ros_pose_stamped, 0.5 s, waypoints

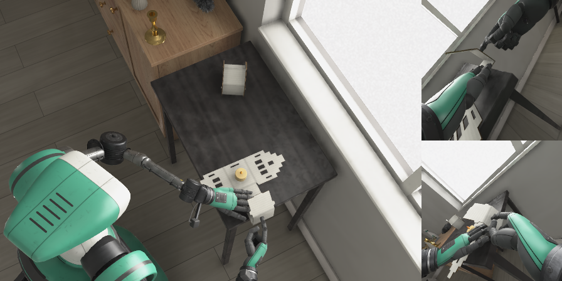R 498 -275 832, 26 95 -19, 96 -27 1, 0, tips 33 78 94, 29 110 121, 5 40 64, -10 38 59, -22 37 55. L 518 -180 768, 20 -9 -98, -69 70 -20, 31, tips 55 -104 74, 27 -144 96, 5 -155 100, -18 -145 97, -40 -121 88. Base. Camera 116 -503 2450, 28 31 -91, 76 -65 2
right_pose: {position: {x: 0.4978, y: -0.2755, z: 0.8316}, orientation: {x: -0.613, y: -0.471, z: -0.507, w: 0.382}}
right_gripper: {position: 0.0000}
right_thumb: {thumb_x: 0.0332, thumb_y: 0.0777, thumb_z: 0.0940}
right_index: {index_x: 0.0291, index_y: 0.1102, index_z: 0.1213}
right_middle: {middle_x: 0.0054, middle_y: 0.0403, middle_z: 0.0641}
right_ring: {ring_x: -0.0100, ring_y: 0.0379, ring_z: 0.0589}
right_little: {little_x: -0.0222, little_y: 0.0372, little_z: 0.0547}
left_pose: {position: {x: 0.5178, y: -0.1799, z: 0.7676}, orientation: {x: -0.381, y: 0.918, z: -0.078, w: 0.076}}
left_gripper: {position: 0.0305}
left_thumb: {thumb_x: 0.0554, thumb_y: -0.1038, thumb_z: 0.0742}
left_index: {index_x: 0.0269, index_y: -0.1441, index_z: 0.0962}
left_middle: {middle_x: 0.0045, middle_y: -0.1545, middle_z: 0.1004}
left_ring: {ring_x: -0.0176, ring_y: -0.1446, ring_z: 0.0971}
left_little: {little_x: -0.0396, little_y: -0.1209, little_z: 0.0879}
base: {forward: 0.0000, left: 0.0000, turn_left: 0.000}

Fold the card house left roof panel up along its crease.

right_pose: {position: {x: 0.4910, y: -0.3062, z: 0.7798}, orientation: {x: -0.550, y: -0.423, z: -0.576, w: 0.432}}
right_thumb: {thumb_x: 0.0331, thumb_y: 0.0776, thumb_z: 0.0940}
right_index: {index_x: 0.0290, index_y: 0.1095, index_z: 0.1216}
right_middle: {middle_x: 0.0054, middle_y: 0.0403, middle_z: 0.0640}
right_ring: {ring_x: -0.0101, ring_y: 0.0380, ring_z: 0.0589}
right_little: {little_x: -0.0220, little_y: 0.0369, little_z: 0.0552}
left_pose: {position: {x: 0.5171, y: -0.1712, z: 0.7935}, orientation: {x: -0.379, y: 0.921, z: -0.063, w: 0.071}}
left_gripper: {position: 0.0252}
left_thumb: {thumb_x: 0.0549, thumb_y: -0.1040, thumb_z: 0.0743}
left_index: {index_x: 0.0271, index_y: -0.1421, index_z: 0.0985}
left_middle: {middle_x: 0.0053, middle_y: -0.1472, middle_z: 0.1081}
left_ring: {ring_x: -0.0175, ring_y: -0.1445, ring_z: 0.0972}
left_little: {little_x: -0.0396, little_y: -0.1229, little_z: 0.0849}
base: {forward: -0.0001, left: 0.0000, turn_left: 0.000}
